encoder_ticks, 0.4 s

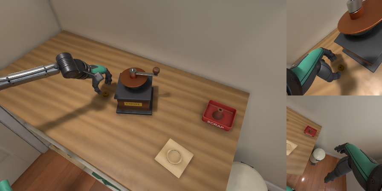R joints 103 57 -57 124 -102 103 -119, 441 -170 1131, 0 0 -100, 100 0 0, 96, tips 15 -12 123, 21 106 124, 4 106 125, -13 107 122, -28 104 102. L joints 115 94 -114 106 64 -52 41, 493 488 883, 0 0 -100, -95 -31 0, 46, tips 15 -16 124, 24 -77 125, 6 -78 125, -10 -40 66, -21 -39 59. Torso joints 216. Base. Camera 270 3 1429, 43 46 -78, 70 -71 -3
3225,2696,1397,3464,889,3221,695,96,15,-12,123,21,106,124,4,106,125,-13,107,122,-28,104,102,3357,3115,750,3258,2771,1454,2512,46,15,-16,124,24,-77,125,6,-78,125,-10,-40,66,-21,-39,59,216,0,0,2048

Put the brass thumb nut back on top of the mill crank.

3225,2696,1396,3464,889,3221,695,96,15,-12,123,21,106,124,4,106,125,-13,107,122,-28,104,102,3329,3108,733,3247,2755,1501,2519,46,15,-16,124,24,-78,125,6,-78,125,-10,-40,66,-22,-40,59,216,0,0,2048
